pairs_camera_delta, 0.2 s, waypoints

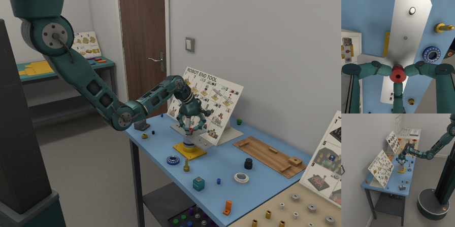R 85 80 1155, 1 90 44, -96 13 -24, 27, tips 0 -22 135, 19 11 135, -19 11 136. Base. Camera 1529, -2 -90 -44

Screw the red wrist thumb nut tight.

position x=+0 y=+0 z=+0 rotation rx=+0.5 ry=+23.5 rz=+11.4 grip=-15 thumb thumb_x=+0 thumb_y=+2 thumb_z=-1 index index_x=-4 index_y=-2 index_z=-3 middle middle_x=+5 middle_y=-3 middle_z=-3 | base forward=+0 left=+0 turn_left=+0.0
